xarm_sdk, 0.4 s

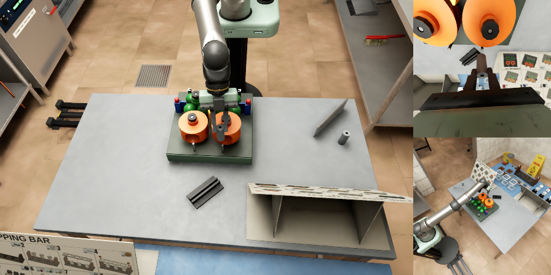R 844 -16 202, 44 6 -90, -12 99 0, 24. Base. Camera 1369 43 912, -56 -11 -82, -10 99 -7
arm.set_servo_cartesian([843.8, -16.5, 201.8, 179.8, 26.2, -172.9])
arm.set_gripper_position(183)
base.move(0.0, 0.0, 0.0)

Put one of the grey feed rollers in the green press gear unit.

arm.set_servo_cartesian([843.7, -109.2, 189.1, 179.7, 26.3, -175.2])
arm.set_gripper_position(115)
base.move(0.0, 0.3, 0.0)
